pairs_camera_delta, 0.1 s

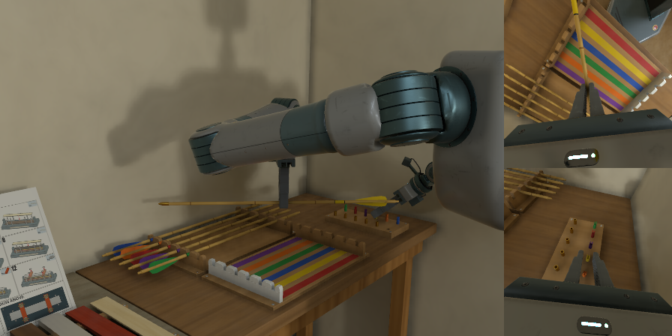R 422 150 1752, -61 53 59, 60 -18 78, 24. L 88 98 1461, 0 97 23, 5 23 -97, 7. Base. Camera 581, 0 -97 -23

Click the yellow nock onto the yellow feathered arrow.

R: position x=+0 y=+3 z=+0 rotation rx=-0.1 ry=+0.0 rz=+0.0 grip=-24 | L: position x=+0 y=+0 z=+0 grip=-7 | base forward=+0 left=+0 turn_left=+0.0
